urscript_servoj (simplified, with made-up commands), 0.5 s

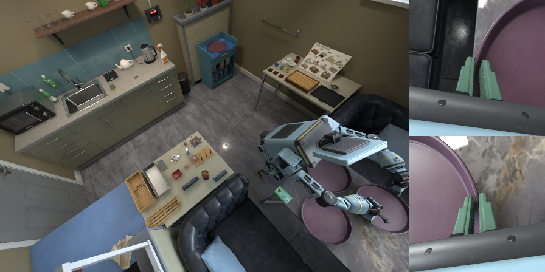R joints 126 8 -96 60 61 -67 64, 753 -51 817, 59 -4 -81, -7 -100 0, 9. L joints 122 35 -88 61 75 -55 25, 785 292 814, 58 -8 -81, -10 -99 3, 11. Torso joints 274. Base. Camera 76 -937 2222, -45 23 -86, 60 79 -10
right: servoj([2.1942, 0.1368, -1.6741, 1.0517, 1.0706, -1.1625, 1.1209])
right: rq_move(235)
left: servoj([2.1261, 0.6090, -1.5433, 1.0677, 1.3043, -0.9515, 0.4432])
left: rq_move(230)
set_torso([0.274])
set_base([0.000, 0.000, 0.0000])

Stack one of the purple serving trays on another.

right: servoj([2.2387, 0.4946, -1.6994, 1.5168, 1.0311, -1.2299, 1.2292])
right: rq_move(255)
left: servoj([2.1598, 0.5821, -1.5922, 1.3832, 1.1209, -1.0699, 0.8263])
left: rq_move(255)
set_torso([0.276])
set_base([0.000, 0.000, -0.0002])
